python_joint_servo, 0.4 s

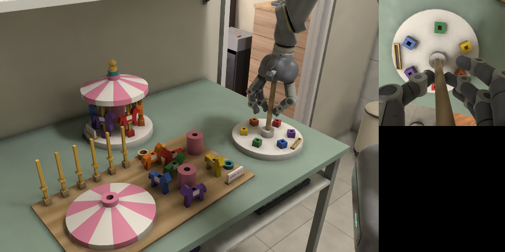R joints 47 36 -13 103 6 46 -71, 375 -466 125, 9 -1 -100, 97 -22 9, 12, tips 0 -24 176, 30 31 178, 0 12 176, -30 31 178. Torso joints 830. Base. Camera 273 569 635, 29 -82 -50, -94 -34 1
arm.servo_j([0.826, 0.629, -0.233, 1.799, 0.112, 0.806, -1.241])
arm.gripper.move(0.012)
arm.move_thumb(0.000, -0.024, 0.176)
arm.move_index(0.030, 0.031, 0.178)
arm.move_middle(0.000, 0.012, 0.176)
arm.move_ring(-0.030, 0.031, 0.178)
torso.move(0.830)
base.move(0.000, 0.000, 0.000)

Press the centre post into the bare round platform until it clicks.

arm.servo_j([0.820, 0.600, -0.237, 1.805, 0.092, 0.830, -1.234])
arm.gripper.move(0.000)
arm.move_thumb(0.000, -0.022, 0.175)
arm.move_middle(0.000, 0.009, 0.175)
arm.move_ring(-0.030, 0.032, 0.178)
